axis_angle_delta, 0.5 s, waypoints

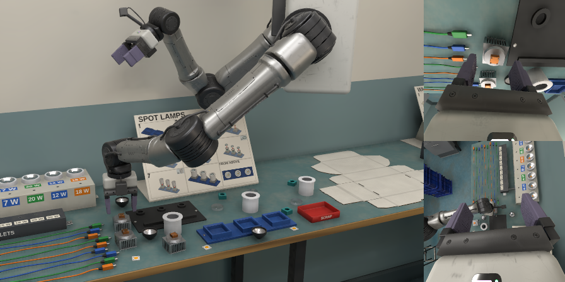R 555 8 493, 63 50 -60, 56 -82 -10, 94. L 548 138 72, 0 0 -100, -94 -34 0, 64. Base. Camera 168 1526 746, 8 -95 -31, -100 -8 1

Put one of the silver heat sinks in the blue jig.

right position: 0.0 0.0 0.0
left position: -0.1 0.0 -4.3; rotation: 0.41 -0.17 0.90 1.1
base: 0.0 0.0 0.0
